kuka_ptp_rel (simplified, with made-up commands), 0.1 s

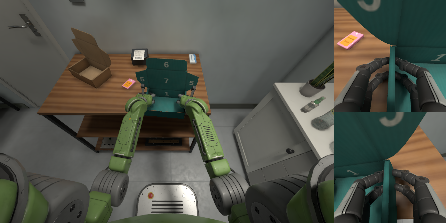R joints -12 -37 83 51 8 -57 130, 616 -104 842, 76 8 -65, -8 -97 -21, 3, tips 18 -9 144, 18 10 141, -18 15 142, -18 -8 141. L joints -10 -24 62 64 10 -60 112, 640 121 836, 78 -5 -62, -8 -100 -2, 4, tips 18 13 145, 18 -7 146, -18 -7 146, -18 13 145. Torso joints 639. Base. Head 0 56. Camera 101 -1 1473, 56 0 -83, 0 -100 0

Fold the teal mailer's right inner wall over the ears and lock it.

R: PTP_REL {A1 -1.32, A2 0.92, A3 -0.22, A4 -0.69, A5 -3.17, A6 -1.45, A7 1.20}
R: GRIP(0.0)
R: SET_thumb({thumb_x -0.2, thumb_y -3.0, thumb_z 1.8})
R: SET_index({index_x 0.0, index_y 4.1, index_z 2.9})
R: SET_middle({middle_x 0.0, middle_y 3.9, middle_z 2.4})
R: SET_ring({ring_x 0.0, ring_y 3.1, ring_z -2.0})
L: GRIP(0.0)
